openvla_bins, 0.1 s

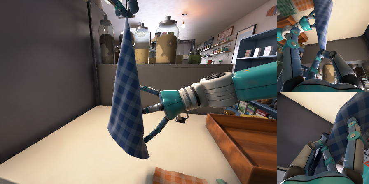R 1 62 324, -91 31 28, -30 -3 -95, 0, tips 0 -5 125, 78 0 121, 0 3 126, -79 0 120. L -31 -182 245, 22 79 58, -92 36 -14, 0, tips 0 -1 122, 75 0 122, 0 -8 126, -83 0 119. Base. Head 14 14. Camera 322, 0 -97 -25

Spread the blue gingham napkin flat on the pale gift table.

130 127 127 130 129 127 0 128 128 128 128 128 128 128 128 128 128 128 128 127 128 128 129 131 131 0 128 128 128 128 128 128 128 128 128 128 128 128 128 128 128 128 128
